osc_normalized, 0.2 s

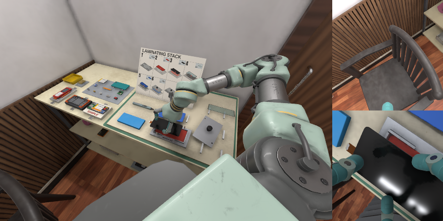R 411 -244 83, 32 21 -93, -77 -51 -38, 68, tips 0 -41 147, 37 21 147, -37 21 147. L 352 488 335, 79 20 -58, 35 -92 16, 142, tips 0 82 147, 71 -41 147, -71 -41 147. Base. Head -33 47. Camera 92 -45 576, 57 -38 -73, -55 -83 0

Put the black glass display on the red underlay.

[-0.060, -0.040, -0.014, 0.000, 0.000, 0.000, 0.25, 0.000, 0.000, 0.000, -0.007, -0.001, -0.001, 0.007, -0.001, -0.002, -0.001, -0.002, 0.001, 0.000, 0.000, 0.000, -1.00, 0.000, 0.000, 0.000, 0.000, 0.000, 0.000, 0.000, 0.000, 0.000, 0.000, 0.000, 0.000, 0.000, 0.000]
